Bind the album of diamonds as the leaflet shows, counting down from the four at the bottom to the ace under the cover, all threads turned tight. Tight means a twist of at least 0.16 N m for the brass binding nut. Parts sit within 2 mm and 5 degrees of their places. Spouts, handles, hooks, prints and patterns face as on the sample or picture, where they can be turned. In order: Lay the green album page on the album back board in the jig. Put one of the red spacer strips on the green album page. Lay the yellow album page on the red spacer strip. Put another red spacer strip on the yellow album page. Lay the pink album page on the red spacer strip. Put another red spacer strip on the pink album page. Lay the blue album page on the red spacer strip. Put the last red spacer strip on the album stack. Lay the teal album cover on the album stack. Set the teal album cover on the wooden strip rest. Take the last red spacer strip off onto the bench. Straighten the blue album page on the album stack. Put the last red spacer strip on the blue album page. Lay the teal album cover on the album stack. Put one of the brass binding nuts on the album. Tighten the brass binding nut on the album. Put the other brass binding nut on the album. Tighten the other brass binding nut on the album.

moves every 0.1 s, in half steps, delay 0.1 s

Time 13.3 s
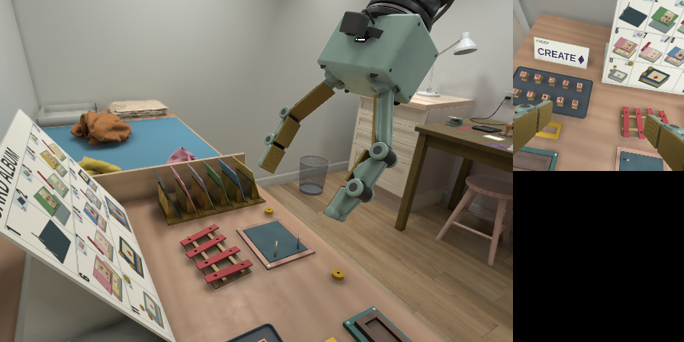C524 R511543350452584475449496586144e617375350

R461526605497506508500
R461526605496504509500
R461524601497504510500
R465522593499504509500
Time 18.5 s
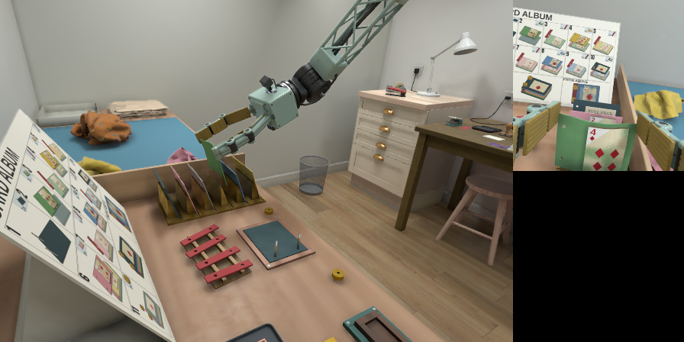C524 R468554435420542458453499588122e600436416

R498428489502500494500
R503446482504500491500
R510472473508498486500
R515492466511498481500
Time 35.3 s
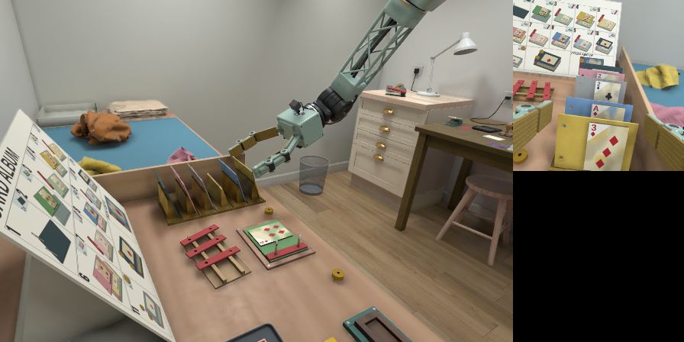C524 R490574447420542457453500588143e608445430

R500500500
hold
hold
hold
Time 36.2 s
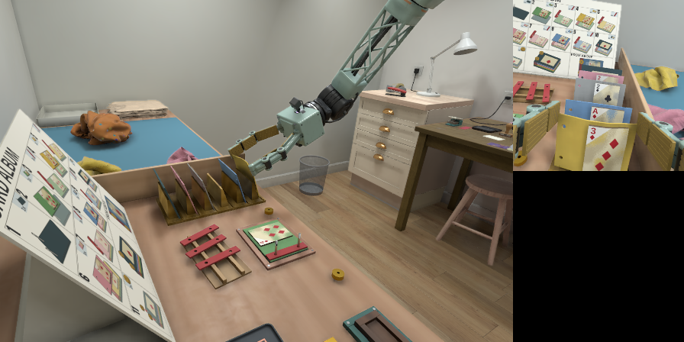C524 R490571446420542457453499588123e608443430

R496436478505500489496
R498454469509500484500
R500476456511498478500
R504494446514498473500
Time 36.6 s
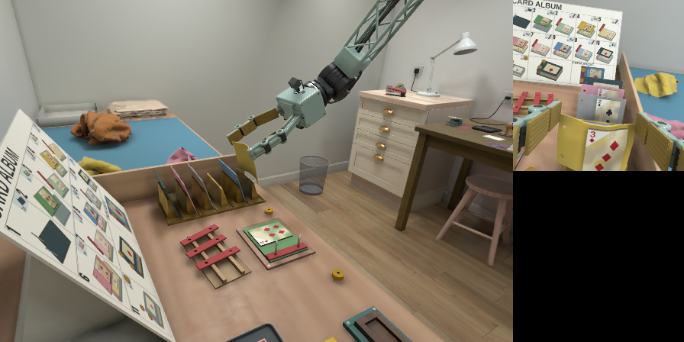C524 R490559442422548459453500588119e610429422

R508510439516498467500
R509518433519500464500
R509522430521500461500
R510522428521498461500
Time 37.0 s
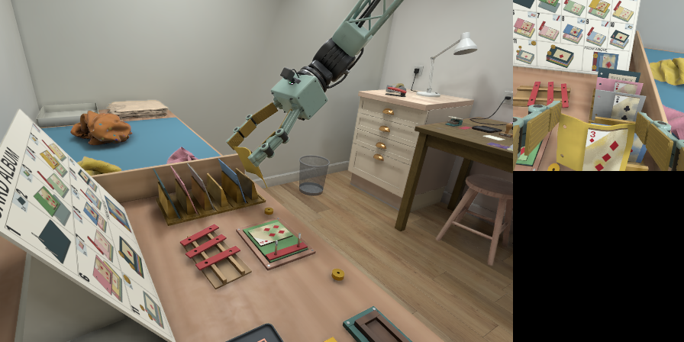C524 R491560430434566465453500588119e608417409

R512522429521498461500
R511522431521498461500
R509520433520500463500
R508520434520500463500
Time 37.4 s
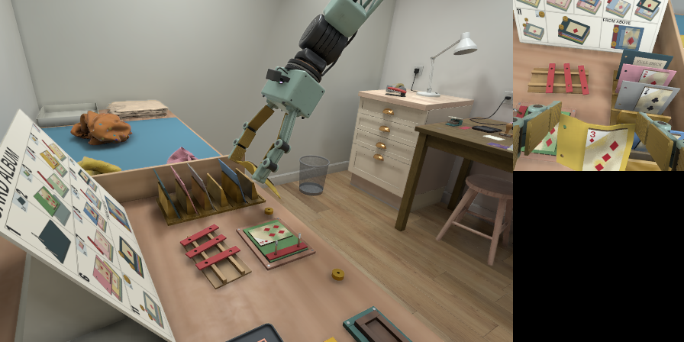C524 R494565414456587476452500588119e600407388

R509522433520498463500
R509524433520498463500
R509524433520500463500
R511522434520500463500
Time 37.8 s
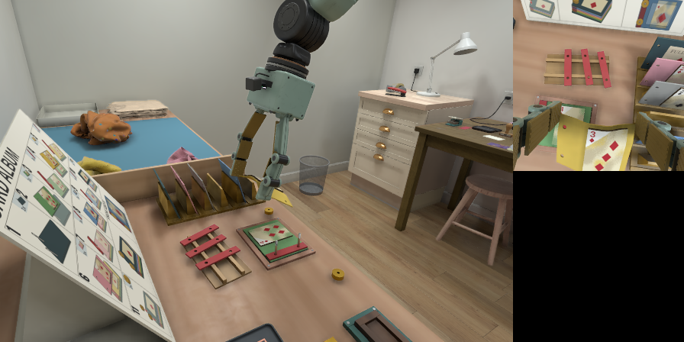C524 R495568402475596486452500588119e594407377

R510524435521500464500
R509526440520500465500
R508528451516500472500
R506530465511500478500
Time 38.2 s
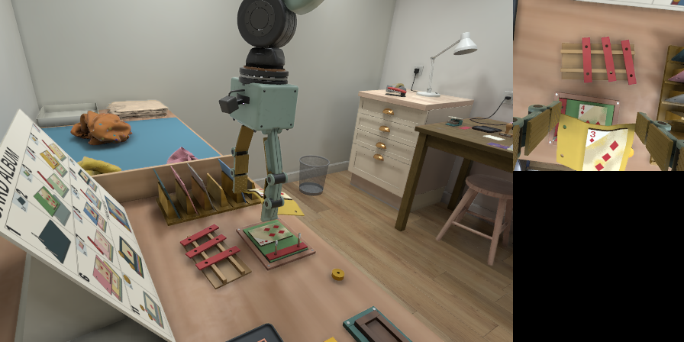C524 R497573389498600499452500588119e585412362

R505530479507500488500
R503532490
R502524497501498498500
R501516498
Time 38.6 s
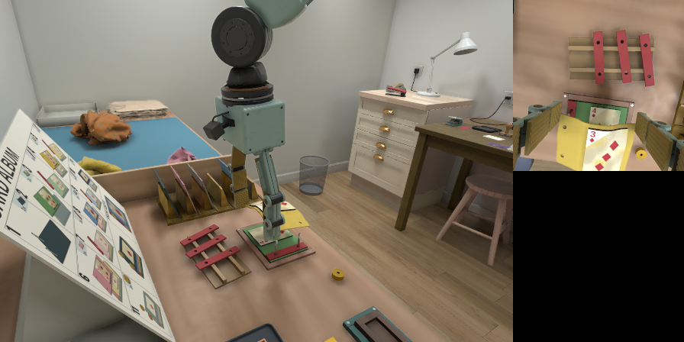C524 R498579384509599505452500588119e578419357

R500508497
hold
hold
R500504500501500498500
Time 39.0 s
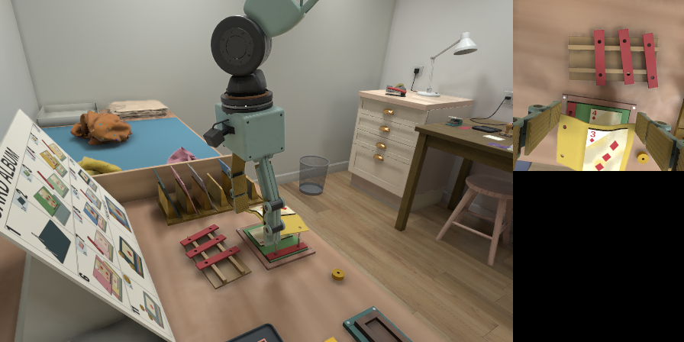C524 R498581384509599505452500587119e578421356

R500508500502500497500
R500512497502500494500
R500514497503498492500
R500516497
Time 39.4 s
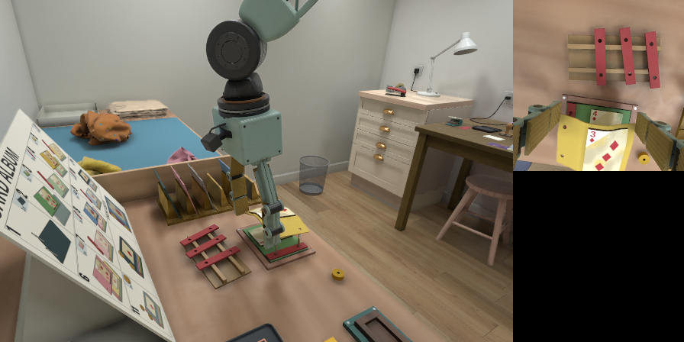C524 R498583384512599506451500587119e576423356

R500518497502500497500
R501512498
R500514500
R500518500
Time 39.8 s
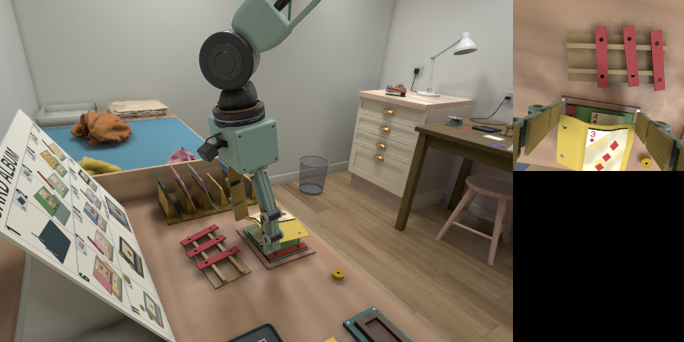C524 R498586383514599508451500587119e574426355

R500522500
R500524500
R500524500
R500520500
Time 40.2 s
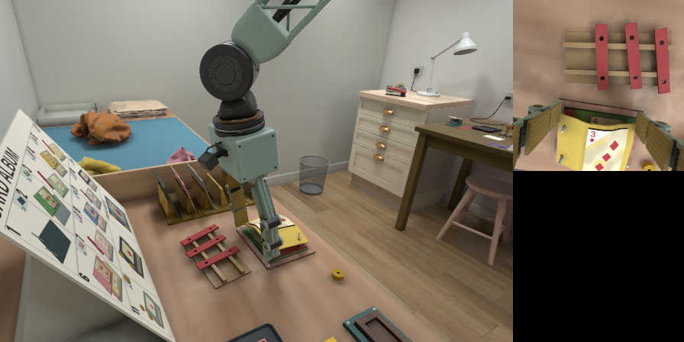C524 R498590383514599508451500587119e573429355

R500514500
hold
hold
hold
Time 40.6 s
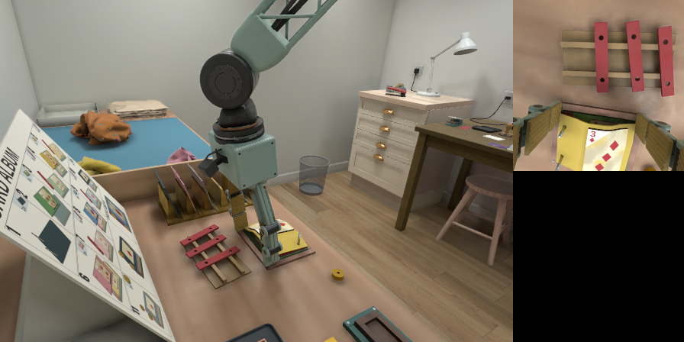C524 R498593383514599508451500587119e572431356

R500500500500500500518
hold
hold
hold
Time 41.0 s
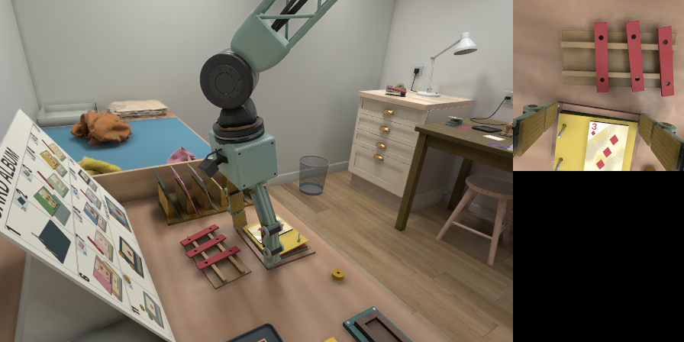C524 R498593383514599508451500587137e572431356

hold
hold
R500490500
R500476500
R500450500
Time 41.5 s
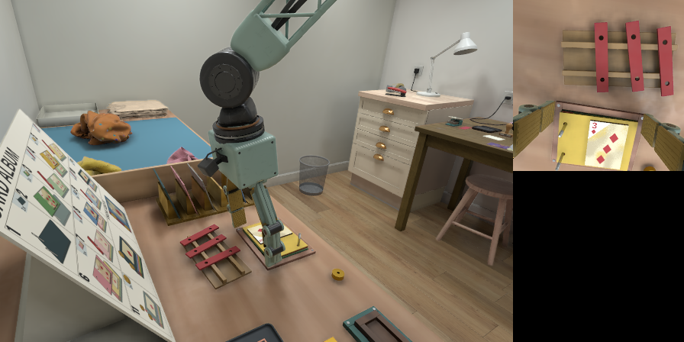C524 R498592383514599508451500587138e572430356

R500434500
R497430498499498502500
R492436494496498505460
R485452489494496508460
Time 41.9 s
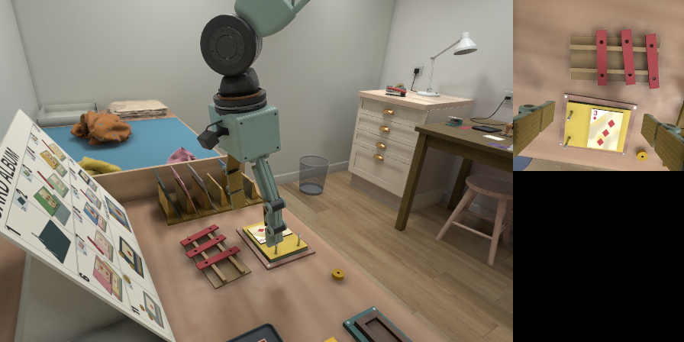C524 R498579383512599508450500587138e576422355

R479466487491496513460
R473488483487494518460
R466500478484492523460
R462514475481490526460
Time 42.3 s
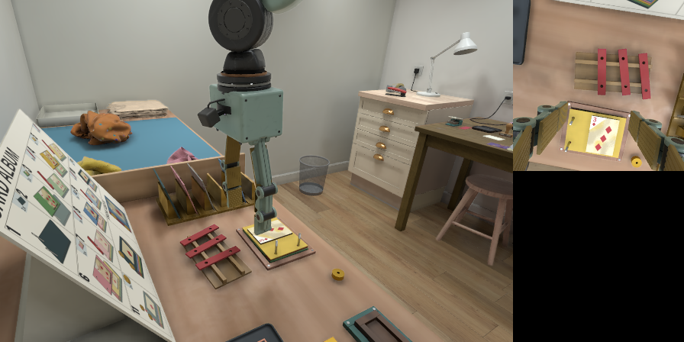C524 R493573380502600501447500585093e580416355

R458524472479488529460
R457528471478488531460
R458526472479490529468
R464528479481492526500
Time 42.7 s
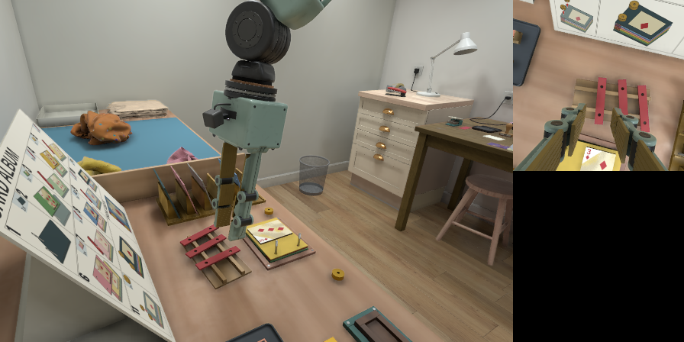C524 R485577374485598488440501580035e582415359

R473530483485494521500
R484528491491496513500
R492522497
R498514499498500503500
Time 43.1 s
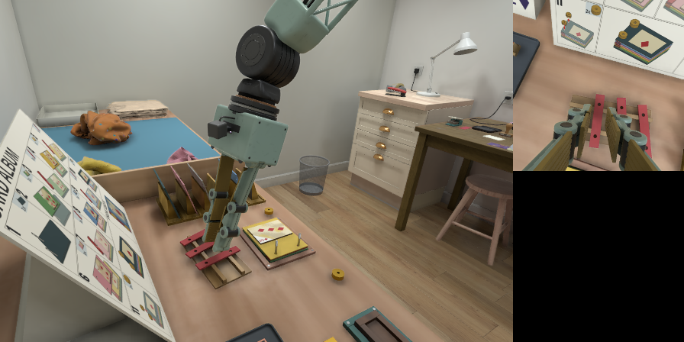C524 R480583371475595479437500578025e581419363

hold
hold
hold
R500508500
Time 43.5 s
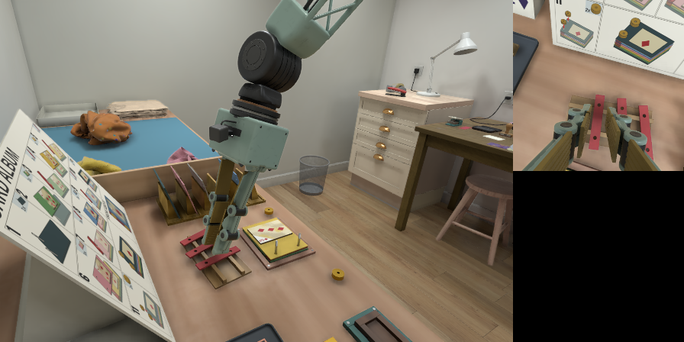C524 R480584371474594479437500578025e580420364

R500516500
R500524500
R500528500
R502522501
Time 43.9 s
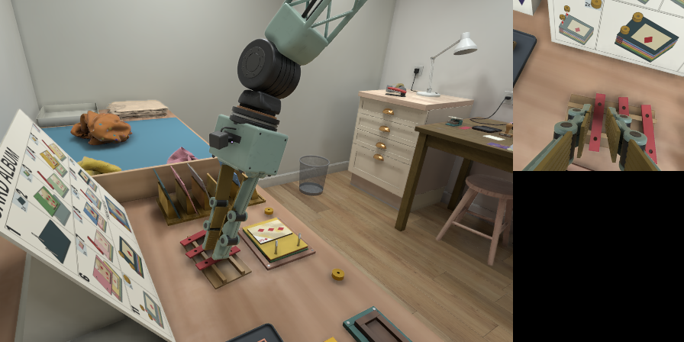C524 R480587371474594479437500578025e579421364

R500516500
R500506500
hold
hold
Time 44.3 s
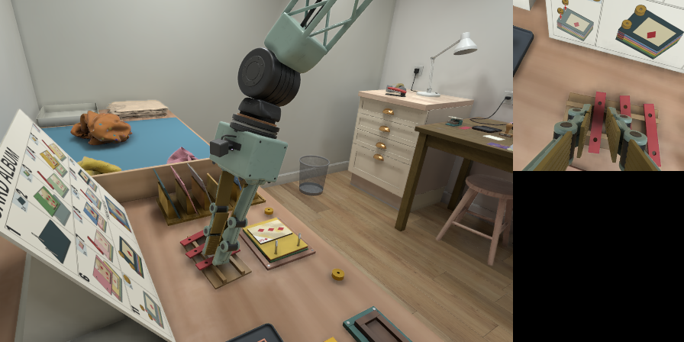C524 R480590371474594479437500578025e578424364

R500500500500500500488
hold
hold
hold
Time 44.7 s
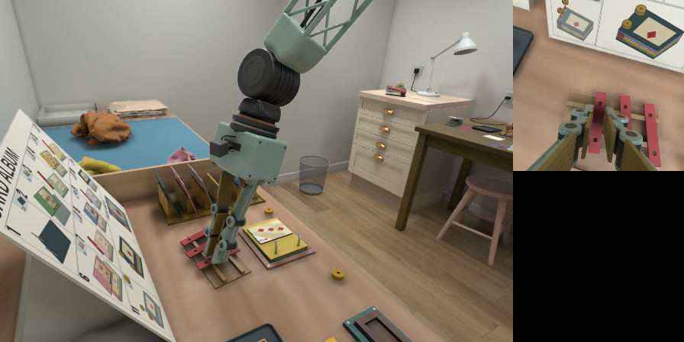C524 R480590371474594479437500578016e578424364

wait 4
R502480501
R504460501
R521446505500502500500
R539450508500506500500
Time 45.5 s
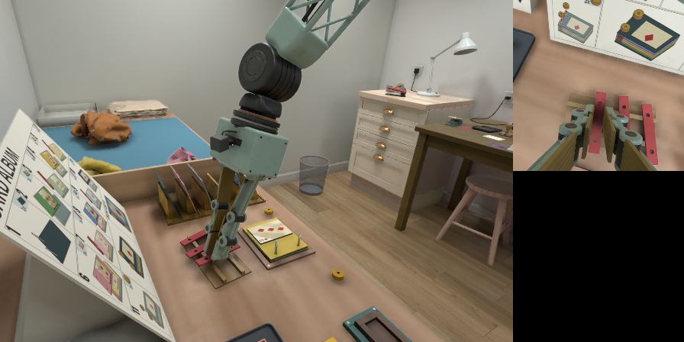C524 R480587371473594479437500578016e580421364

R565464513498510499500
R584478517500512497500
R595490519500512497500
R597490519500514497500
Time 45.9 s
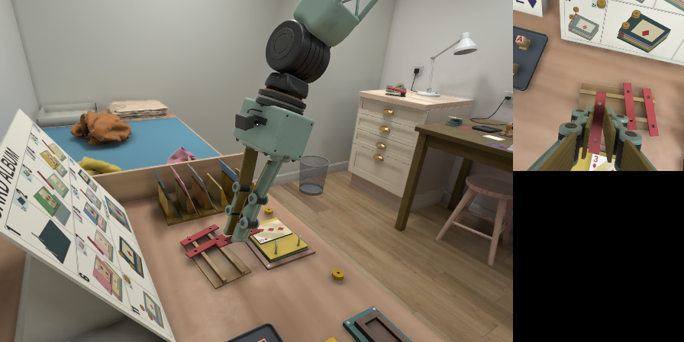C524 R495579374471594481444499583016e590406365

R593492518500514497500
R581496517499512494500
R558504512499506494500
R535510506499502494500
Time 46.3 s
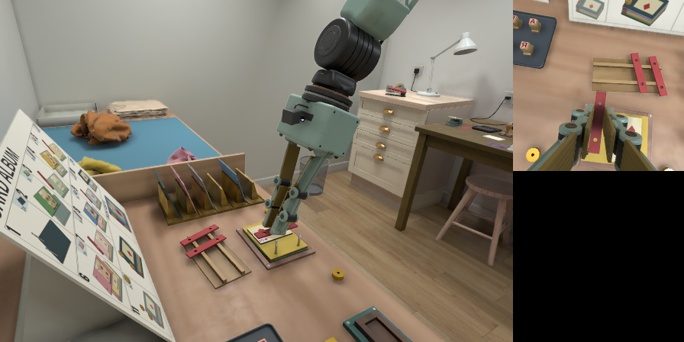C524 R511577378468593484451499587016e597399367

R514516501
R504514501
hold
R500502500
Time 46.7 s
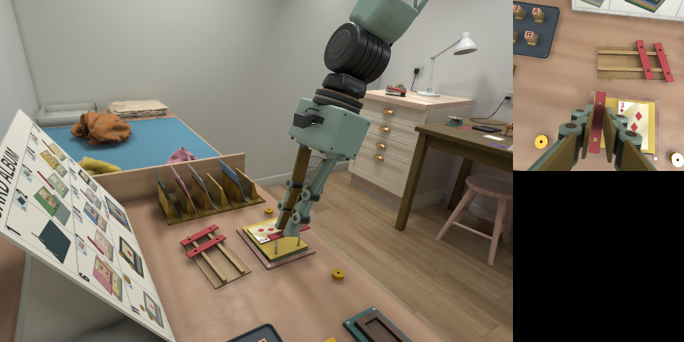C524 R516579378471594483452501588016e598399369

hold
hold
R500504500
R500506500500502500500
R498510499
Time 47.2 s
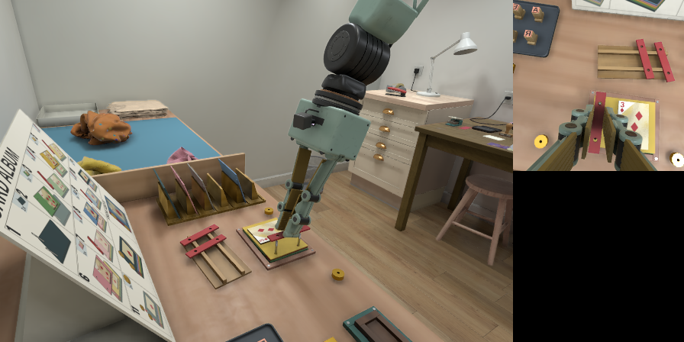C524 R516580378471594483452501588016e597400369

R498512499
R500514500
R500514500
R500518500
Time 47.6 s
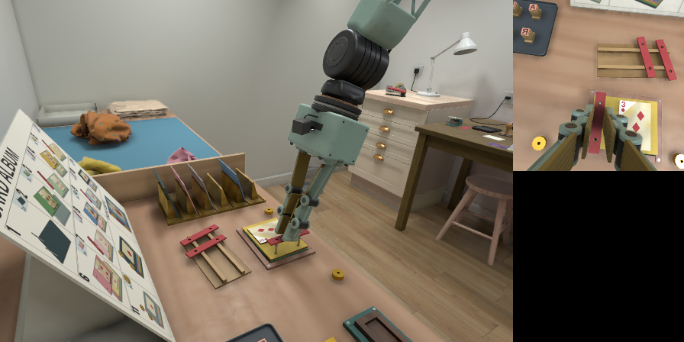C524 R515582378471594484453501588016e596401369

R500522500
R500524500
R500522500
R500518500
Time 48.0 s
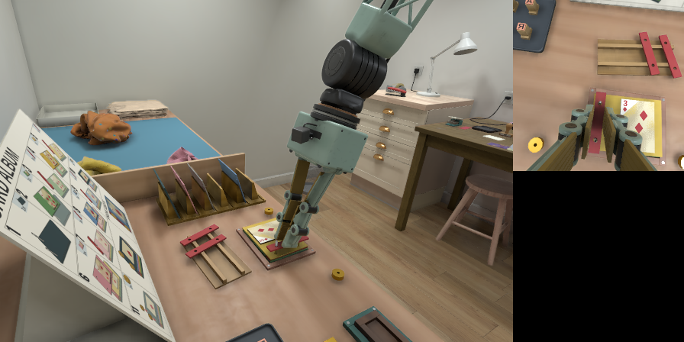C524 R515586378471594484453501588016e594404370

R500512500
hold
hold
hold
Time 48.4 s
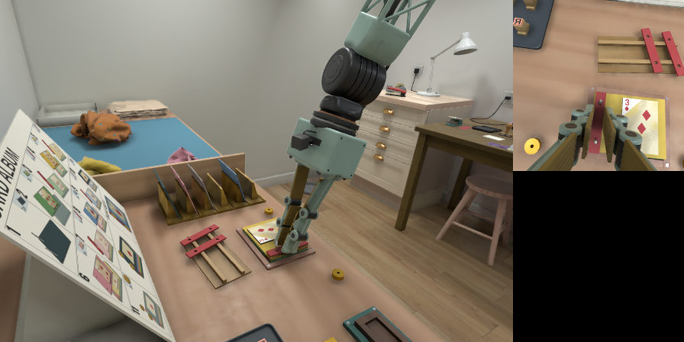C524 R515589378470594484453500588016e593406370

R500500500500500500510
R500500500500500500509
hold
hold
hold
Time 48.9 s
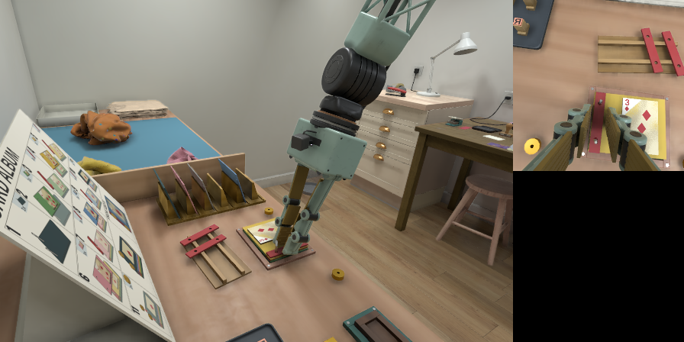C524 R515589378470594484453500588025e593406370

hold
R500480500
R497460500500500500540
R490438507498500503540
R479436519495500506540
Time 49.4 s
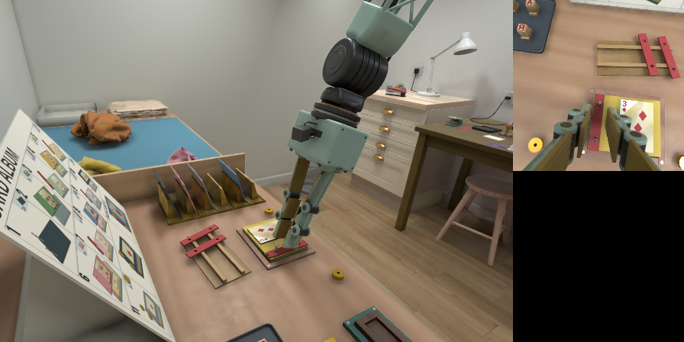C524 R515583379470594484453500588028e595403370

R459446537492500514540
R440460552489500522540
R424478563486500527540
R415482572483500530540
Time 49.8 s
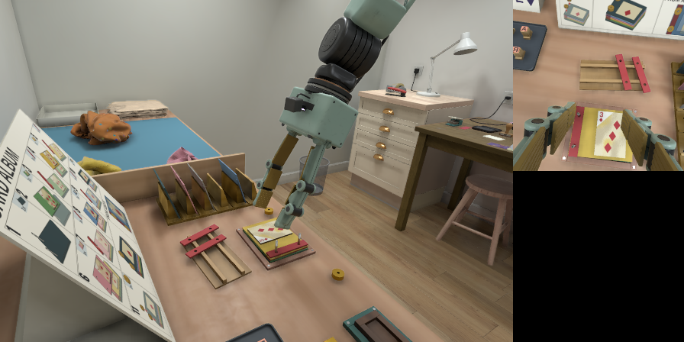C524 R506573386461589479453500588084e599400374

R411482574484500533540
R411482574482500534538
R411482574484502535500
R410482576484502535500
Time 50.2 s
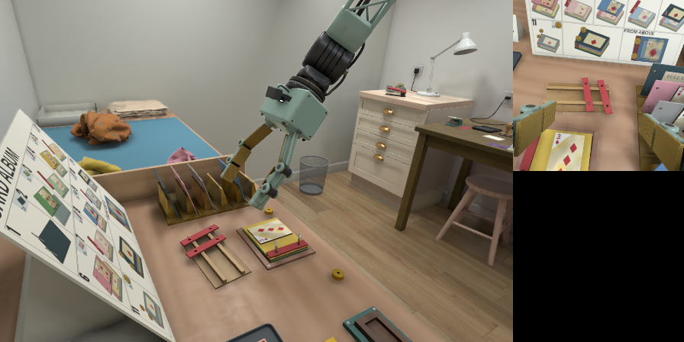C524 R486569403443576468452501588144e597413391

R411484574484502535500
R413484575483502537500
R414484574483502537500
R414484574484504535500
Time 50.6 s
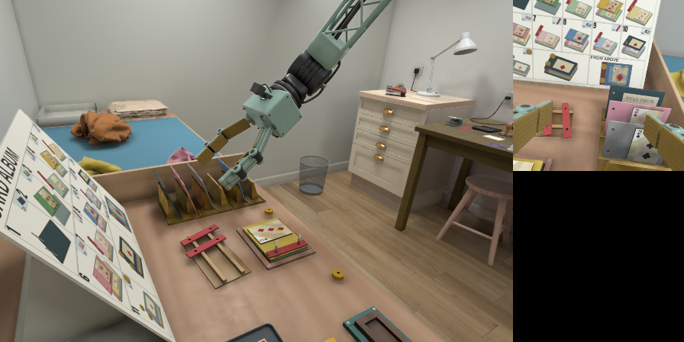C524 R471566416431561461452501588144e595425401

R422490562486504532500
R436500547487504528500
R458510524493504520500
R475514507
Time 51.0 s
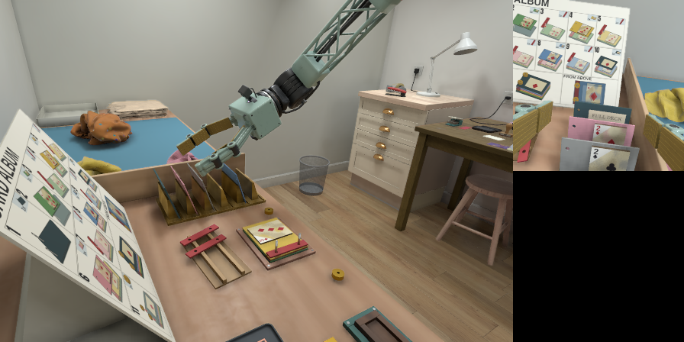C524 R456564427422545456451501587144e592444411

R490510497500504507500
hold
hold
hold
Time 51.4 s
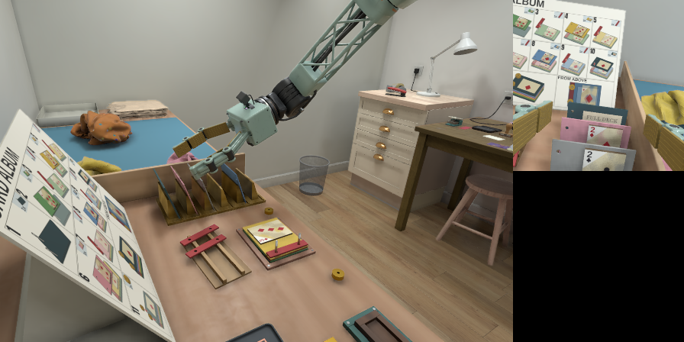C524 R454566427420542457453500588144e590449412

R497504498
R494508495
R489518495
R486524492
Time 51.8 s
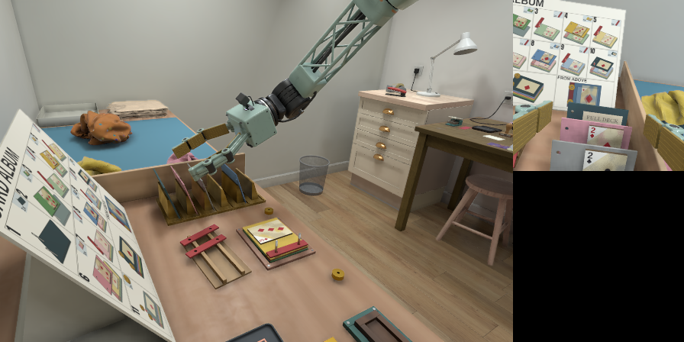C524 R453567427420542457453500588144e590450412

R484528491
R486526492
R490518497500502500500
R493510500
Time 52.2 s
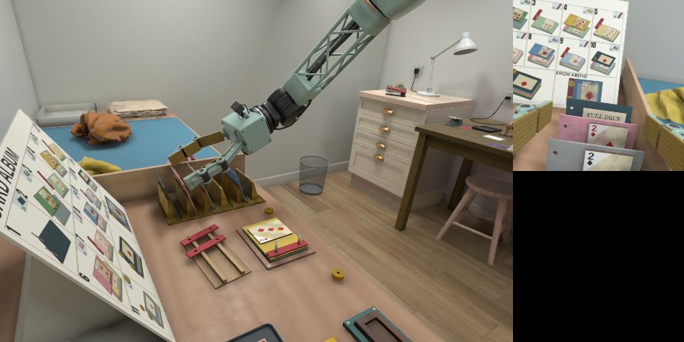C524 R450573425420542457453500588144e587455412

R497504498
hold
hold
R502500501500500500479
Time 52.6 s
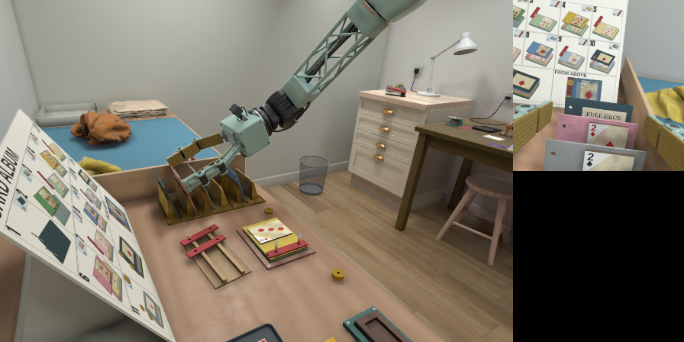C524 R450573425420542458453500588144e586456411

hold
hold
hold
hold
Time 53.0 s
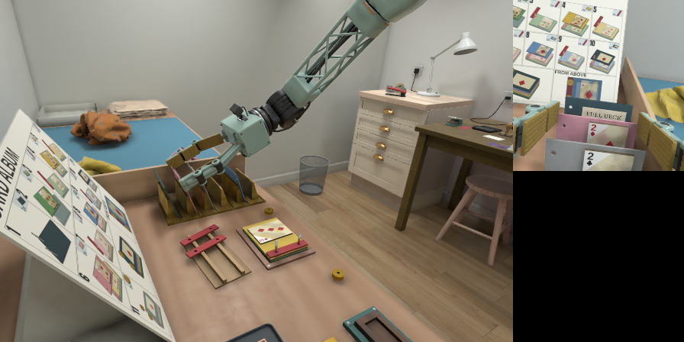C524 R450573425420542458453500588124e587456411

hold
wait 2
R498490499
R497474498
R494444498
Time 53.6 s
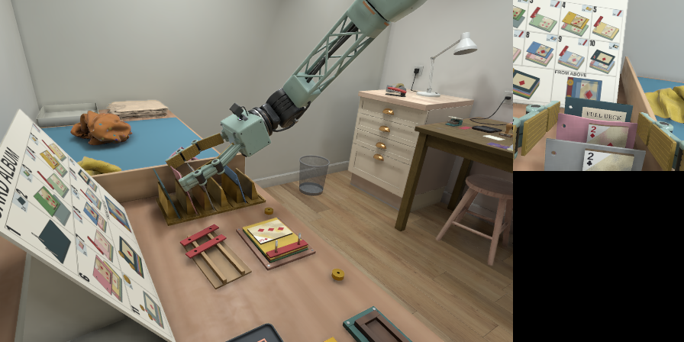C524 R450573425420542458453500588124e587455411

R492422497500500500497
R491408496
R490408493500500500490
R492412494501500498505
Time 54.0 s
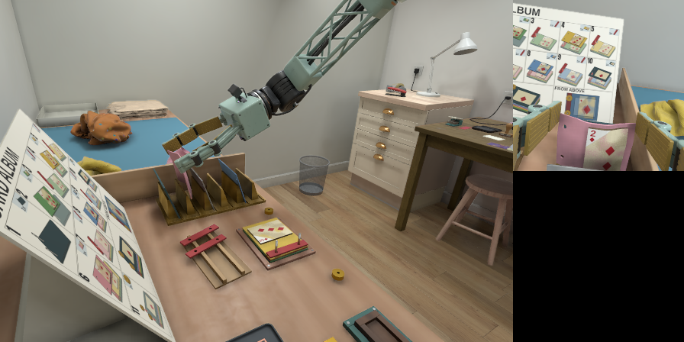C524 R448557424419542458454500589117e590442408

R495416494501498498510
R500428490502498494500
R509448484504498491500
R518468476508500486500
